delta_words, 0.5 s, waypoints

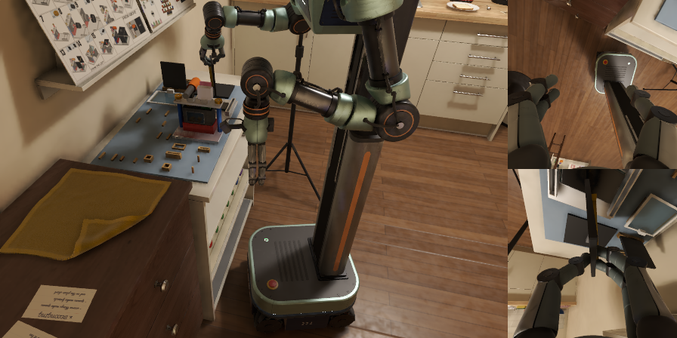R -156 587 1401, -11 89 45, -98 -1 -21, 1, tips 0 -9 144, 12 9 146, -12 9 146. L 16 567 711, 0 100 0, -9 0 100, 100, tips 0 60 146, 12 -58 147, -12 -58 147. Base. Camera 789, 2 63 77, 100 -2 0

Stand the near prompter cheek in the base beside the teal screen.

R right 69 down 18 near 67 tipaway 5 cw 21 tipleft 1 close 1t500531480i500475486m500475486 L near 1 tipaway 0 open 1t500499500i500500500m500500500 B500500500
